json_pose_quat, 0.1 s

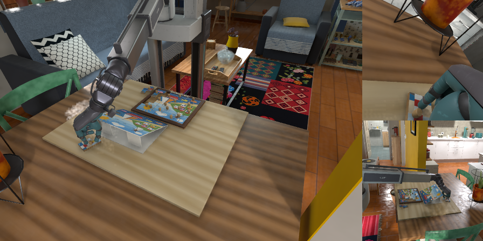R 853 100 37, 0 0 -100, 71 -70 0, 7, tips 15 29 122, 15 66 123, 6 36 87, -9 31 78, -19 32 70. Base. Camera 1255 635 596, -72 -30 -63, -39 92 0
{"arm": {"position": [0.853, 0.100, 0.037], "rotation": [0.001, 0.923, 0.384, 0.002], "gripper": 0.007, "thumb": [0.015, 0.029, 0.122], "index": [0.015, 0.066, 0.123], "middle": [0.006, 0.036, 0.087], "ring": [-0.009, 0.031, 0.078], "little": [-0.019, 0.032, 0.070]}, "base": [0.000, 0.000, 0.000]}

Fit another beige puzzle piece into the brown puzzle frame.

{"arm": {"gripper": 0.001, "thumb": [0.015, 0.033, 0.122], "index": [0.016, 0.063, 0.123], "ring": [-0.008, 0.031, 0.078], "little": [-0.018, 0.032, 0.071]}}
